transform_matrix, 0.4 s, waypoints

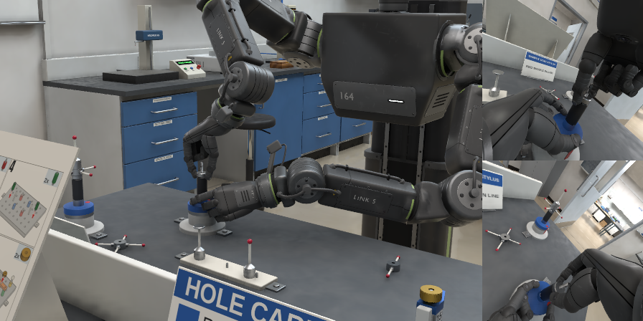R 501 -162 111, 0 0 -100, 17 -99 0, 8, tips 13 23 104, 14 50 105, 6 37 53, -8 34 48, -18 34 44. L 499 -152 54, -11 -91 -41, -99 13 -3, 22, tips 18 -16 104, 18 -65 105, 5 -37 55, -8 -36 48, -18 -35 44. Base. Camera 1348 604 416, -76 -60 -24, -62 78 1
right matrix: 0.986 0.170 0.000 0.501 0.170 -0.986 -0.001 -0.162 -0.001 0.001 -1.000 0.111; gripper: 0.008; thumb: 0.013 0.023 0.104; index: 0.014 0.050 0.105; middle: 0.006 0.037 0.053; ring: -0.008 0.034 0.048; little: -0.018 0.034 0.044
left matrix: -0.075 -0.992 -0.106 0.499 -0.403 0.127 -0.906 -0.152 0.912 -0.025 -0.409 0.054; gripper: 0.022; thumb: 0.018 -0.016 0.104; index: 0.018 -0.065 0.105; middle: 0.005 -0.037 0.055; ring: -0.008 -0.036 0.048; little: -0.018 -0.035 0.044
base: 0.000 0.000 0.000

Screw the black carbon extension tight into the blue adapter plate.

right matrix: 0.985 0.170 -0.002 0.502 0.170 -0.985 0.000 -0.162 -0.002 0.000 -1.000 0.110; gripper: 0.013; thumb: 0.012 0.018 0.104; index: 0.015 0.055 0.105; middle: 0.006 0.037 0.056; ring: -0.008 0.034 0.051; little: -0.018 0.033 0.046
left matrix: -0.058 -0.991 -0.118 0.498 -0.421 0.131 -0.898 -0.154 0.905 -0.002 -0.425 0.043; gripper: 0.007; thumb: 0.013 -0.027 0.102; index: 0.014 -0.054 0.103; middle: 0.005 -0.037 0.053; ring: -0.008 -0.036 0.047; little: -0.018 -0.035 0.043
